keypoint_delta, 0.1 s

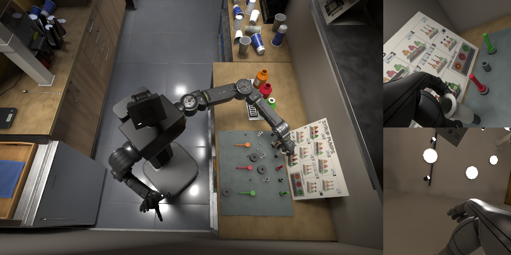R -164 903 20, 42 -57 -71, -37 -82 43, 81, tips 13 -10 103, 18 89 104, 3 90 105, -11 90 102, -24 88 86. L 528 1147 367, 0 100 0, -81 0 59, 46, tips 12 -10 104, 20 -68 105, 6 -69 106, -8 -34 56, -18 -33 50. Base. Camera 1275, -1 91 42, 100 1 0

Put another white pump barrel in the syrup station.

R500500500t500500500i500500500m500500500r500500500l500500500 L500502500506500495494501504t500496500i500505500m500505500r500500500l500500499 B500500500
